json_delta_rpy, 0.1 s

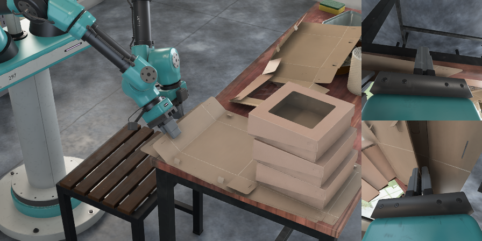R 825 -71 784, 68 6 -73, -73 -6 -69, 5. L 737 53 750, 26 -1 -97, -7 100 -3, 0. Camera 1794 -1167 1835, -54 63 -57, 77 64 -2

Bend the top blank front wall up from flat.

{"right": {"position": {"x": -2.1, "y": 0.1, "z": 0.3}, "grip": 0.08}, "left": {"position": {"x": 5.3, "y": -0.4, "z": 0.1}}}
